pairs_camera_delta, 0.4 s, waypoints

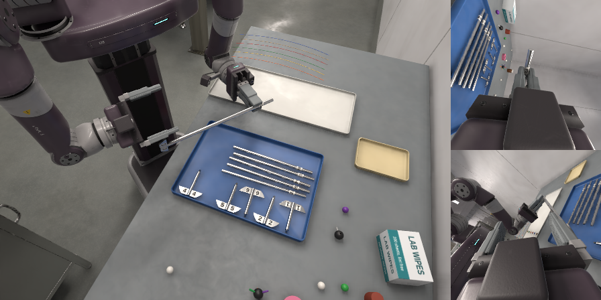R -143 -95 644, 88 -40 26, 37 92 16, 93. L 82 -124 743, 48 74 -47, 1 -54 -84, 9. Base. Camera 717, 0 -56 -83

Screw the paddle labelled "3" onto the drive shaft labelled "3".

R: position x=+17 y=+18 z=-31 rotation rx=-0.8 ry=+0.2 rz=-0.8 | L: position x=+0 y=+0 z=+0 rotation rx=-0.3 ry=-0.2 rz=+0.3 grip=-9 | base forward=+0 left=+0 turn_left=+0.0
